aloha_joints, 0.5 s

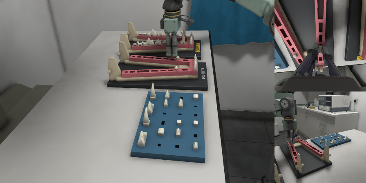R joints 72 97 -78 118 -78 97 -122, 636 -89 94, 0 0 -100, -19 -98 0, 11. Torso joints 617. Camera 599 960 538, 16 -84 -52, -99 -15 -7
[1.256, 1.699, -1.360, 2.055, -1.358, 1.692, -2.128, 0.10, 0.617]

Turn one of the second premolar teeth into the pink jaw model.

[1.262, 1.676, -1.396, 2.071, -1.393, 1.670, -2.127, 0.06, 0.617]
